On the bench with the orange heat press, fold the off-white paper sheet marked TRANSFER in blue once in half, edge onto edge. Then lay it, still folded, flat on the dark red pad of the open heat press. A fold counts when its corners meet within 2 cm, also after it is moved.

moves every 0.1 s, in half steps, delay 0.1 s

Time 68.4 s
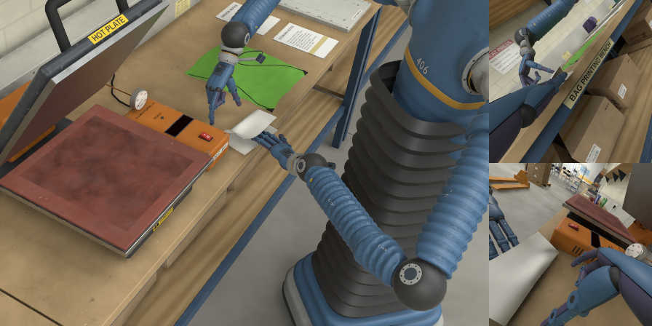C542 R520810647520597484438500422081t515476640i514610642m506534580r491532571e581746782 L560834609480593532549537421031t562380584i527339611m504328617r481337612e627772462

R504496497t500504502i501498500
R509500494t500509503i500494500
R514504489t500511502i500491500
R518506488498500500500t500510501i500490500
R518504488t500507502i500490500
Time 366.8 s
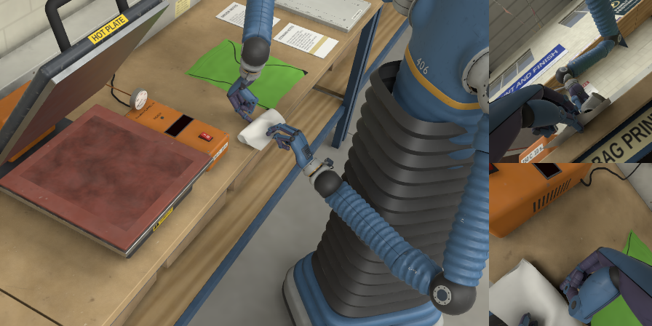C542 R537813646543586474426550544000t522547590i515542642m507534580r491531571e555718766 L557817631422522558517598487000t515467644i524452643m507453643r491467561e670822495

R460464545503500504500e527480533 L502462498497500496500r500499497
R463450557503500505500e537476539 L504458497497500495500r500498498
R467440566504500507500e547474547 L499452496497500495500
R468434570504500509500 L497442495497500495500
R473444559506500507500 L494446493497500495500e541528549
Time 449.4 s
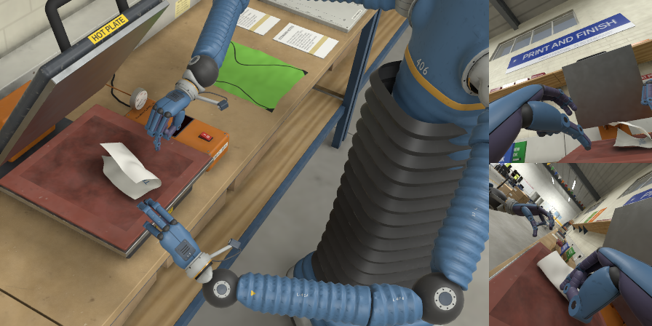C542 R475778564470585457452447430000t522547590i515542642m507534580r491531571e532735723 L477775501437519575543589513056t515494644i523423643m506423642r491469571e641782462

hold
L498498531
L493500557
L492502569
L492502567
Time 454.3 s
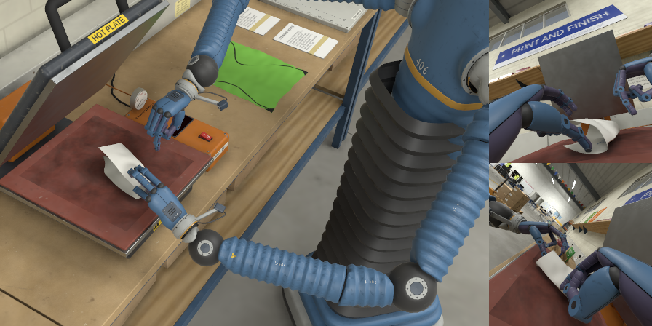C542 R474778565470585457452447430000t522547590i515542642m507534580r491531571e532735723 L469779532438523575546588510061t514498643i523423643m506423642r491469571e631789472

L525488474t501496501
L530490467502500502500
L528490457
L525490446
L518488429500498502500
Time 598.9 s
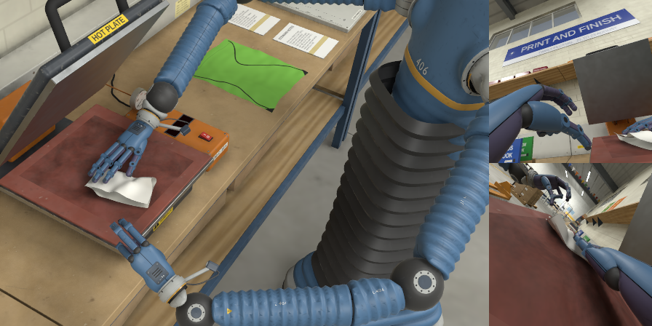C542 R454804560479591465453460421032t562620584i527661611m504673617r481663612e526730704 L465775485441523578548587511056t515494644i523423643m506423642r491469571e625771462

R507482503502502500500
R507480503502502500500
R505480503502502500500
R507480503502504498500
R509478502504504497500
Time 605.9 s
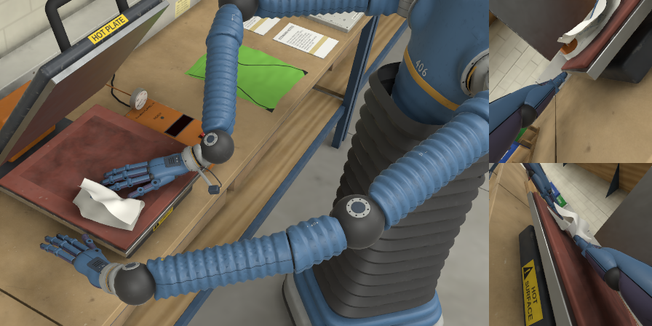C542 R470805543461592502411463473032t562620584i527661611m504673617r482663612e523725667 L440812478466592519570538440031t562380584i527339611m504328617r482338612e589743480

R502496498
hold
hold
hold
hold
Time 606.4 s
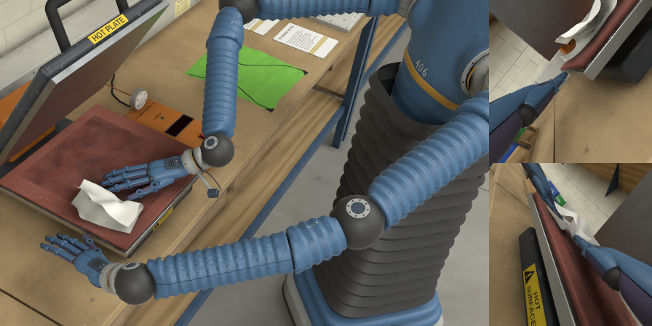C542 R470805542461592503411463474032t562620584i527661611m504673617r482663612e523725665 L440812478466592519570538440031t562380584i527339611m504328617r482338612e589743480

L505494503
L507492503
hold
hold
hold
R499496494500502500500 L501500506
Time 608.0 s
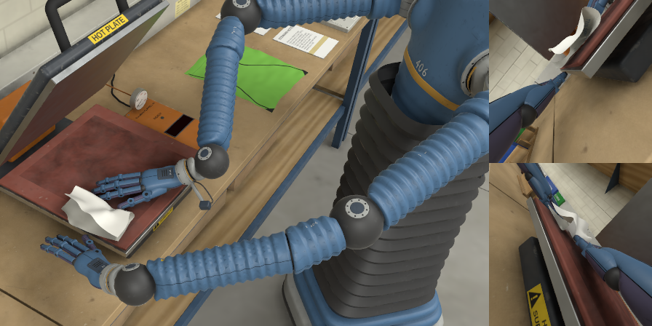C542 R467806533462592505409463480032t562620584i527661611m504673617r482663612e525727654 L440813478466592519570538440031t562380584i527339611m504328617r482338612e588743480

R495496487
R498496492500502502500
R500496498
hold
hold
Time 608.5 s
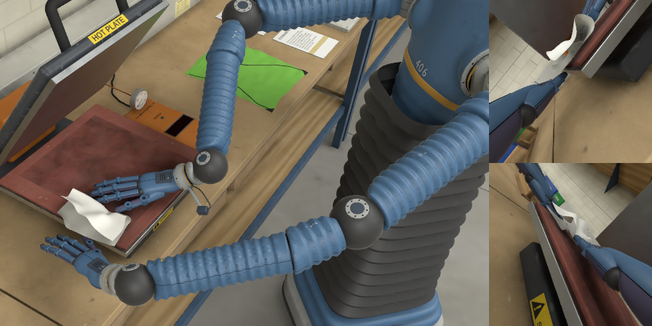C542 R466806531461592506409463482032t562620584i527661611m504673617r482663612e526727650 L440813478466592519570538440031t562380584i527339611m504328617r482338612e588743480

hold
hold
L505488503
L503480504
L503476504
L503478505
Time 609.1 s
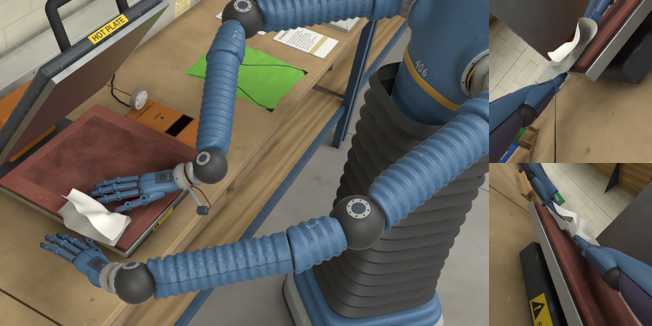C542 R466806531461592506409463482032t562620584i527661611m504673617r482663612e526727650 L440811478466592519570538440031t562380584i527339611m504328617r482338612e589743479

L505480505500502500500
L504478507
L502478508500504500500
L500478508500506500500
L501480512500508500500
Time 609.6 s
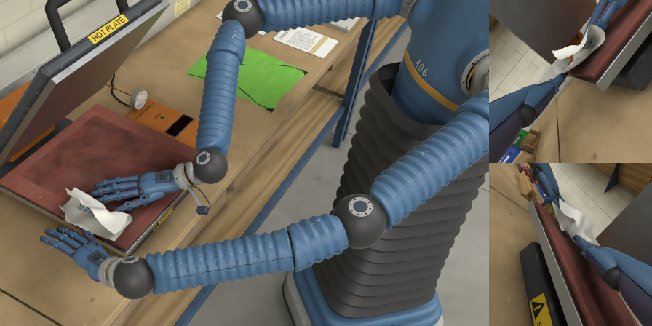C542 R466806531461592506409462482032t562620584i527661611m504673617r482663612e526727650 L440806479467592520569538438031t562380584i527339611m504328617r482338612e588740479

L501482512500510500500
L501482512500510500500
L501482512500510500500
L503482514500512500500e454492565
L504484511500512500500
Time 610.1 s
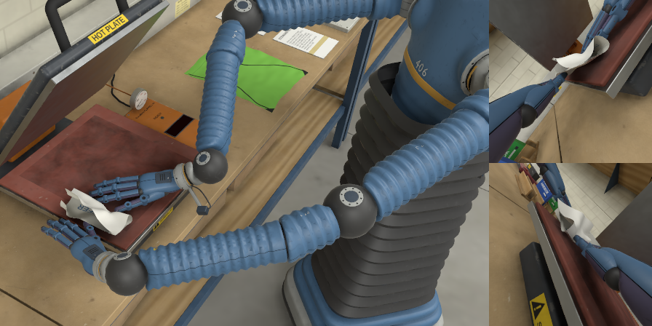C542 R466806531461592506409463482032t562620584i527661611m504673617r482663612e526727650 L439803482469592524562538432031t562380584i527339611m504328617r482338612e583738486

L504484511
hold
hold
hold
L507494505
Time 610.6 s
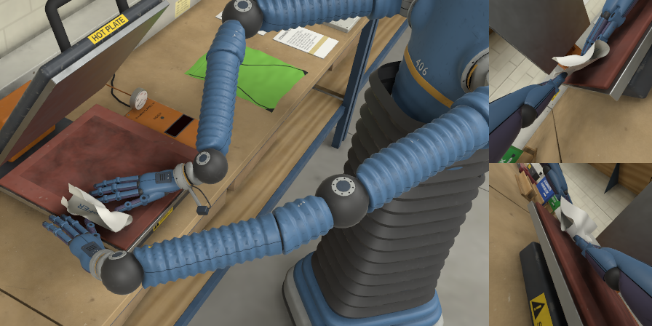C542 R466806531461592506409462482032t562620584i527661611m504673617r482663612e526727650 L439802482470592525560539430031t562380584i527339611m504328617r482338612e580737489

hold
hold
hold
hold
hold
L510488510498502500500
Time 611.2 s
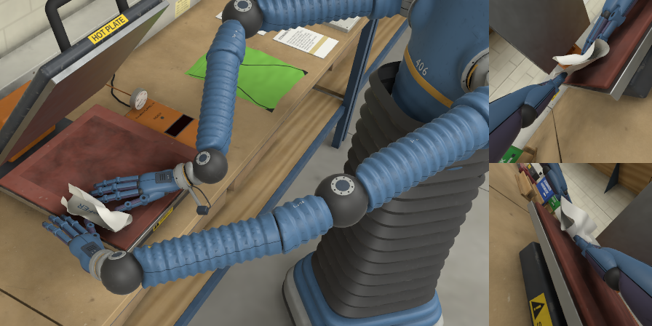C542 R466806531461592506409463482032t562620584i527661611m504673617r482663612e526727650 L439802482470592524560538430031t562380584i527339611m504328617r482338612e580737489

L512484516498504500500
L512480518500504500500
L510482520500504500500
L510484518500506500500
L510486518500506500500
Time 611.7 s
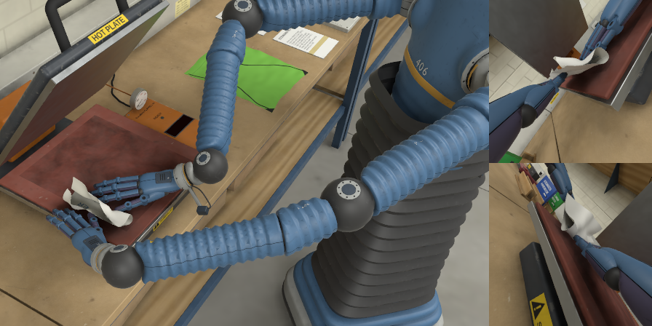C542 R466805531461592506409462482032t562620584i527661611m504673617r482663612e526727650 L440800485470592525558538428031t562380584i527339611m504328617r482338612e582736485

L508486521500508500500
L508486519500508500500
L509486523500508500500
L510488518500508500500
L509490512
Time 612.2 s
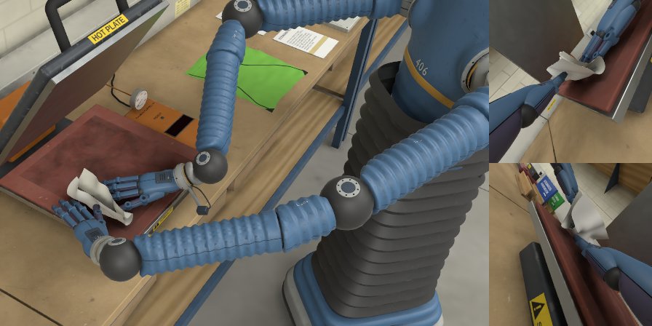C542 R466806531461592506409463482032t562620584i527661611m504673617r482663612e526727650 L441797490473592527552538423031t562380584i527339611m504328617r482338612e582735486

hold
hold
hold
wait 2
R506496509 L506494511500502500500
R510496516 L506492517500506500500
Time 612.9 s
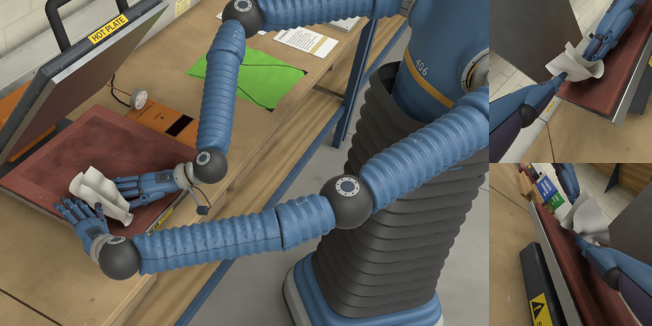C542 R466806531461592506409463482032t562620584i527661611m504673617r482663612e526727651 L441797491473592528551538423031t562380584i527339611m504328617r482338612e581735486

R510496520 L506492521500506500500
R510496520 L507492523500506500500
R510496518 L506494521500506500500
R510494518 L506492521500508500500
R512496518 L506492521500508500500
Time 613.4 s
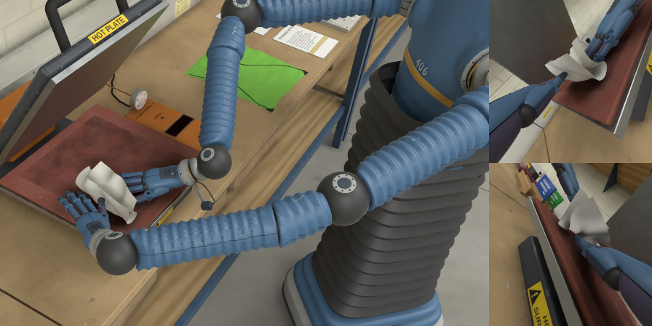C542 R468805535461592506409462482032t562620584i527661611m504673617r482663612e525727654 L442797495475592530546538420031t562380584i527339611m504328617r482338612e580735488

R510496518 L508492521498506500500
R510496518 L508492521498506500500
R510496518 L508492517500506500500
R509496512 L507494515
hold
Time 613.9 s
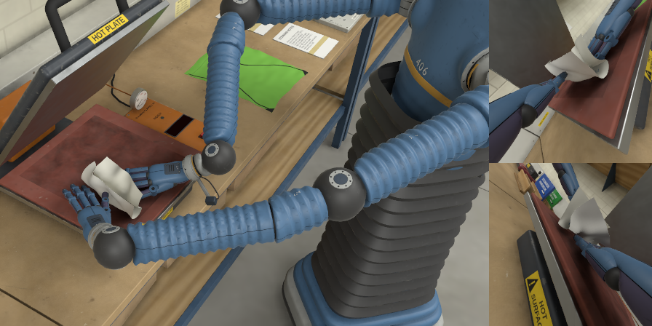C542 R471805539461592506409462482032t562620584i527661611m504673617r482663612e524726659 L442796499476592531541538417031t562380584i527339611m504328617r482338612e578735491

R502496502
L505494503
hold
hold
hold
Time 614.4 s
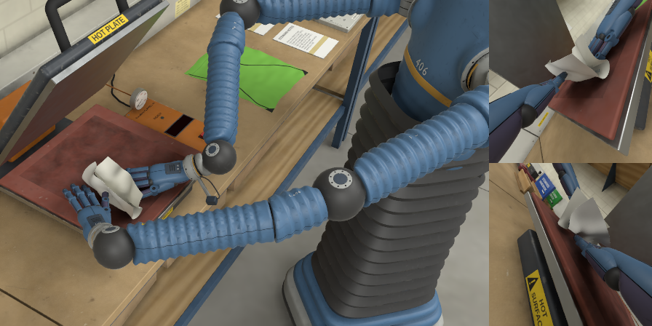C542 R471805539461592506409463482032t562620584i527661611m504673617r482663612e524726659 L442796499476592531541538417031t562380584i527339611m504328617r482338612e578735491

hold
L507494505
hold
L507496505
hold
L507494505
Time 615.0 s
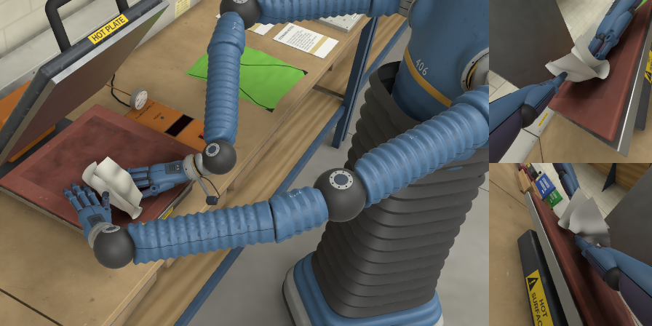C542 R471805539461592506409463482032t562620584i527661611m504673617r482663612e524726659 L442796499476592531541538417031t562380584i527339611m504328617r482338612e579735491

hold
L508494509500502500500
L511494514500504500500
L512492520500506500500
L512492520500508500500
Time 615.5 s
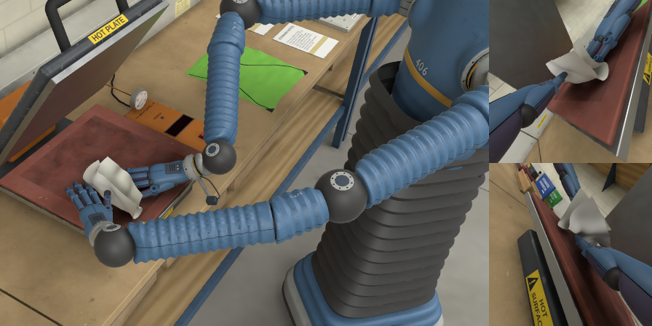C542 R471805539461592506409463482032t562620584i527661611m504673617r482663612e524726659 L443796501477592531540538417031t562380584i527339611m504328617r482338612e579735490

L513492522500508500500
L513492522500506500500
L512492520500506500500
L512492520500508500500
L510494518
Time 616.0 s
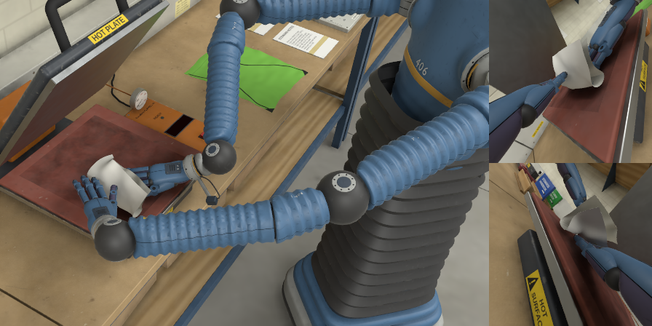C542 R471805539461592506409463482032t562620584i527661611m504673617r482663612e524726659 L446795505479592533534539414031t562380584i527339611m504328617r482338612e580735489

hold
hold
hold
hold
hold
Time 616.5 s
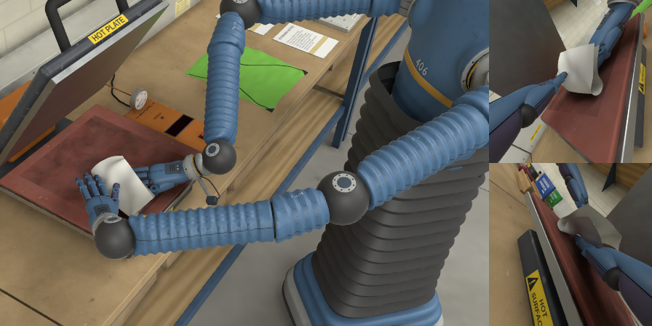C542 R471805539461592506409463482032t562620584i527661611m504673617r482663612e524726659 L446795507480592533533539414031t562380584i527339611m504328617r482338612e580735488

L503494505
hold
L503496504
hold
hold
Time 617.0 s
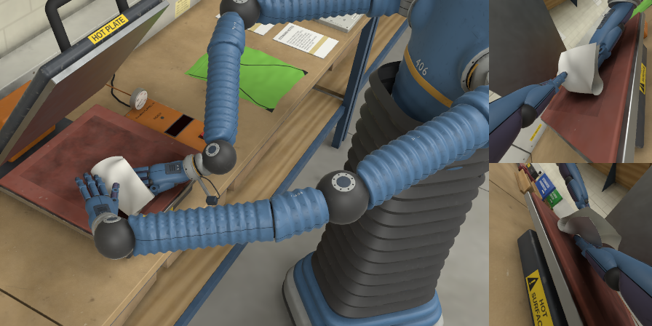C542 R471805539461592506409463482032t562620584i527661611m504673617r482663612e524726659 L446795507480592533533539414031t562380584i527339611m504328617r482338612e580735489

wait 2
R501496504 L506494507
R503496505 L508494511
R504496509 L511496512
R506496511 L509496512
R509496514 L509496512
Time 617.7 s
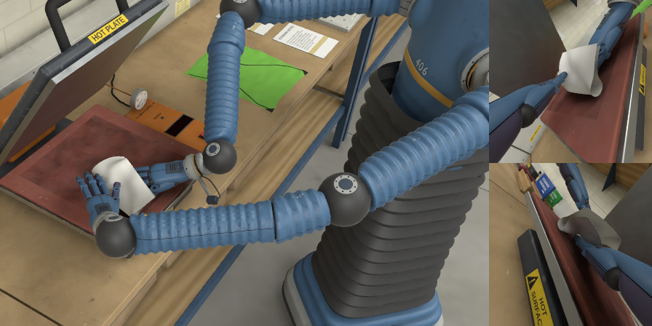C542 R471805540461592506409462482032t562620584i527661611m504673617r482663612e524726660 L447795508480592533533538414031t562380584i527339611m504328617r482338612e581735487

R510496518 L508496511
R510496520 L508496511
R510496520e498490509 L508496511
R512498520e498484500
R512496518e498482500
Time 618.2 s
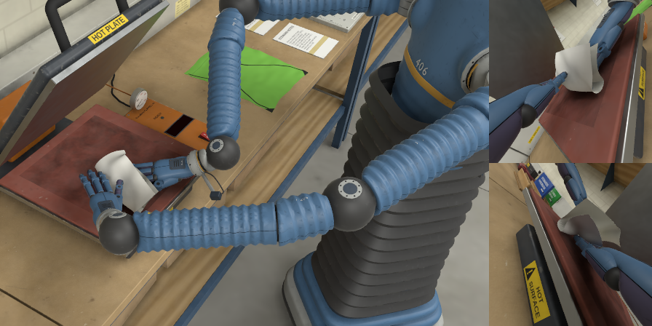C542 R474805544461592506409462482032t562620584i527661611m504673617r482663612e523723664 L448796510480592533533538414031t562380584i527339611m504328617r482338612e583735484

R510494518e498486502
R512496520e499500506
R512498520
R510498518
R509498512
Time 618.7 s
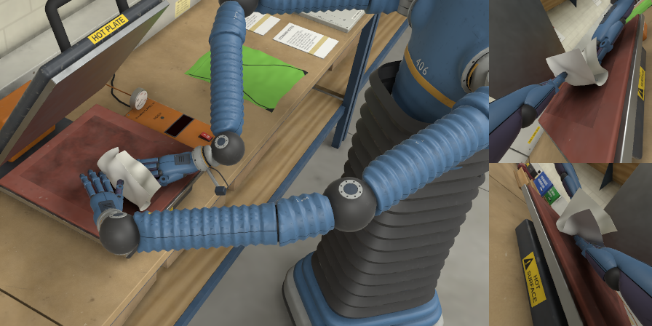C542 R476805548461592506409462482032t562620584i527661611m504673617r482663612e523720667 L448795510480592533533539414031t562380584i527339611m504328617r482338612e583735484

hold
hold
hold
hold
L507494513498502502500
L510494520499502504500
